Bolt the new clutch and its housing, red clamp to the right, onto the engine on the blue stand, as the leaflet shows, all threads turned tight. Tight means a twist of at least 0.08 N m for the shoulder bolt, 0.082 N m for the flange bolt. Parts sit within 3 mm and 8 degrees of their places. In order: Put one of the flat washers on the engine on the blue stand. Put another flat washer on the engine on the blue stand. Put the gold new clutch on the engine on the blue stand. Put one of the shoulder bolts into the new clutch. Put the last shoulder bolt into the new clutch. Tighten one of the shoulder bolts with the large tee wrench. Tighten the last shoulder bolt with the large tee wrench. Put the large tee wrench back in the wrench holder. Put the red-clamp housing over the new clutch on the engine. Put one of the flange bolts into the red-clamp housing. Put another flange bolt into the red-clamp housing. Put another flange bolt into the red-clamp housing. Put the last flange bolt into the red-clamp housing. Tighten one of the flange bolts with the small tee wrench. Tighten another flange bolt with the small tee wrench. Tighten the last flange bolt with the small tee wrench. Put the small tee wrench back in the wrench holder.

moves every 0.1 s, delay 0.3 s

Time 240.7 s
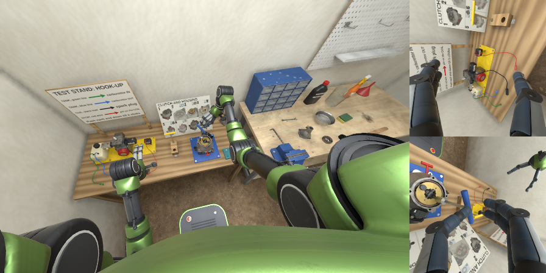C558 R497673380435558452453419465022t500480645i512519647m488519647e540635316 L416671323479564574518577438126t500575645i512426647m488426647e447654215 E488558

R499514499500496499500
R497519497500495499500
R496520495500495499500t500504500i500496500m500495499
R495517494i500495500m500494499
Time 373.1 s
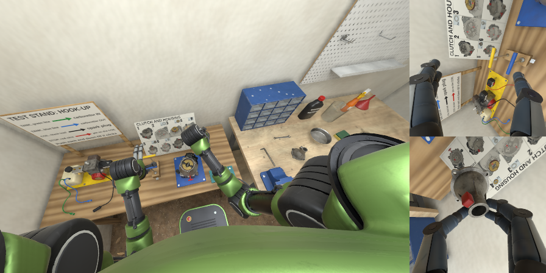C558 R485666364473567569413452512026t500477645i512522646m488519646e538654270 L416671323479564573518576438126t500575645i512426647m488426647e447654216 E488558

R492507488496487487500
R492507488496487487500
R492508488496487487500
R492508488495487487500
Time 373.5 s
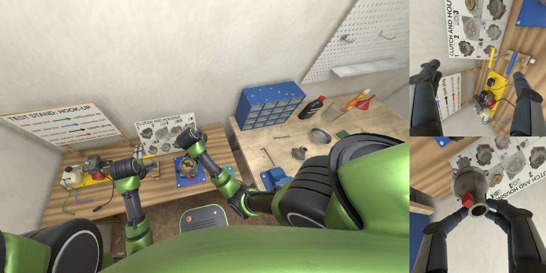C558 R482670360474573563406467500026t500477645i512522646m488519646e538654269 L416671323479564573518576438126t500575645i512426647m488426647e447654216 E488558

R492508488495487487500
R493508488495486487500
R493508488495486487500
R492507488495486488500
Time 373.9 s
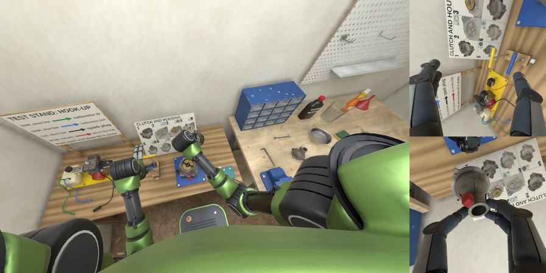C558 R479673356477581555403481486026t500477645i512522646m488519646e536654270 L416671323479564573518576438126t500575645i512426647m488426647e447654216 E488558

R492507489494486488500
R492507488494485488500
R492508488494485489500
R492508488495485489500
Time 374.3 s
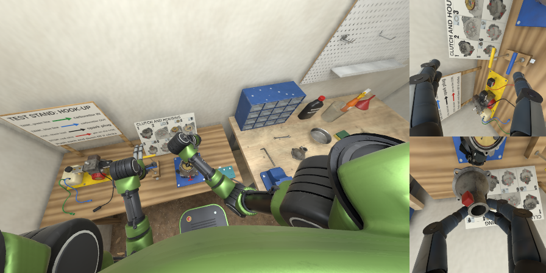C558 R476677352482588545405496469026t500477645i512522646m488518646e533654271 L416671323479564573518576438126t500575645i512426647m488426647e447654216 E488558

R492508489494485489500
R492508488494485489500
R492507489493485489500
R492507489492484488500
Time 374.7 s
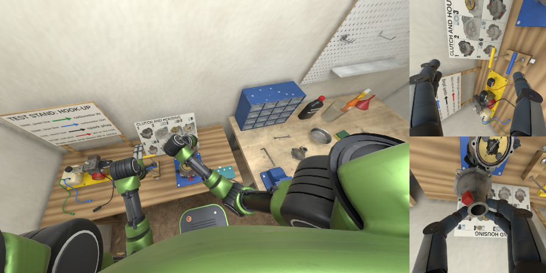C558 R473680349486592537411505455026t500477645i512522646m488518646e532653271 L416671323479564573518576438126t500575645i512426647m488426647e447654216 E488558

R492507489491484488500
R492508488490484487500
R491508489490484488500
R491508489489484488500
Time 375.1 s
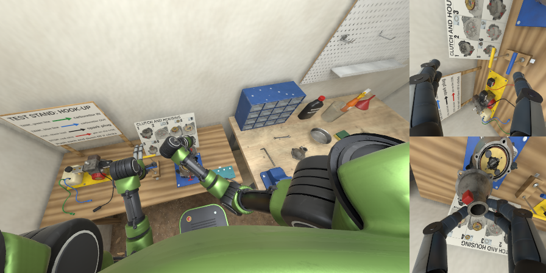C558 R470683345494596527422512439026t500477645i512522646m488518646e529653272 L416671323479564573518576438126t500575645i512426647m488426647e447654216 E488558

R491508489489484488500
R491507488489484489500
R492508488490484491500
R493508488492484493500
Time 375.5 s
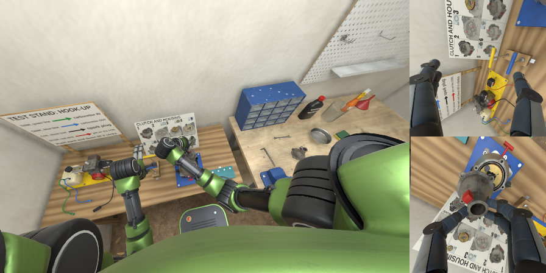C558 R467686341504599514437513424025t500477645i512522646m488517646e525651274 L416671323479564573518576438126t500575645i512426647m488426647e447654216 E488558

R494509489495485495500t500509498
R495510491497488498500
R497511493498492499500
R499510496
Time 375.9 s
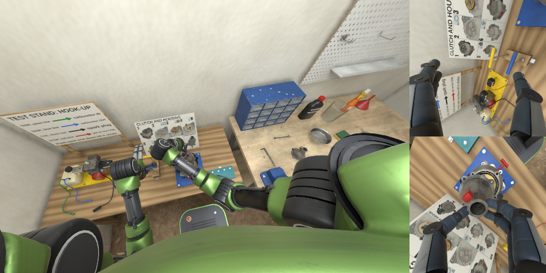C558 R465690337513599505454510412025t500478645i512522646m488517645e522650275 L416671323479564573518576438126t500575645i512426647m488426647e447654216 E488558

R500506498t500511497i500486495m500496499
hold
hold
hold
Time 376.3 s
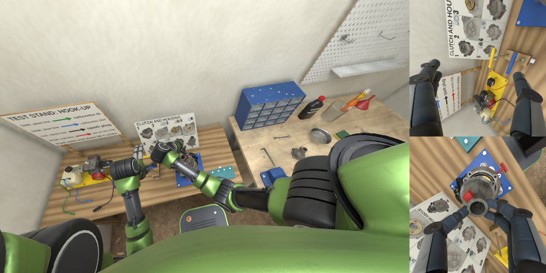C558 R463694336514599504462509408025t500477645i512522646m488517645e522650274 L416671323479564573518576438126t500575645i512426647m488426647e447654216 E488558

hold
hold
R502498499
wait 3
R500497499499500503500
R499496499498499506500
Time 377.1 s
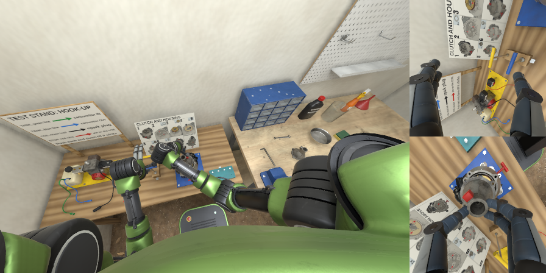C558 R463694336514599504462509408025t500478645i512522646m488517645e523651274 L416671323479564573518576438126t500575645i512426647m488426647e447654216 E488558

R498495499497499508500
R498495499496499509500
hold
R500497499
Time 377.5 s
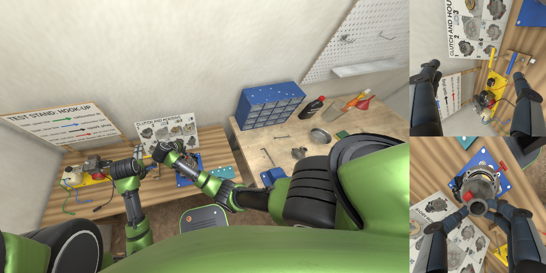C558 R463694336509600502462505408025t500478645i512522646m488517645e524651273 L416671323479564573518576438126t500575645i512426647m488426647e447654216 E488558

hold
hold
R503499498
R505499497500499501500
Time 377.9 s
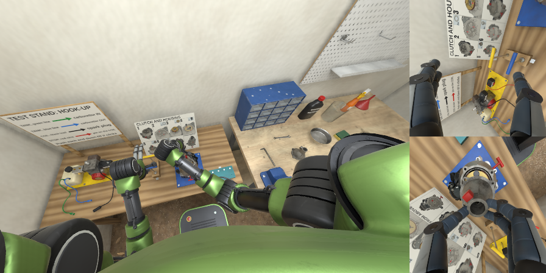C558 R462693336504600499463501407025t500478645i512522646m488517645e525651273 L416671323479564573518576438126t500575645i512426647m488426647e447654216 E488558

R510500495
R513500494501500502500
R515502493
R515502493501500501500
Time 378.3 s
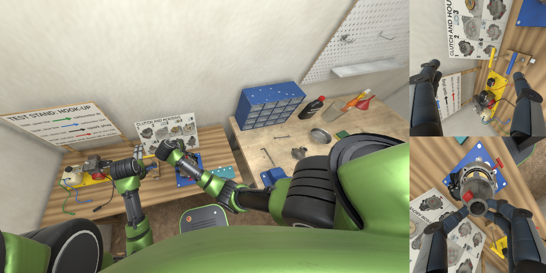C558 R463693335503600499463500407025t500478645i512522646m488517645e526652273 L416671323479564573518576438126t500575645i512426647m488426647e447654216 E488558

R511503495
R507503496
R504503498
R502503498
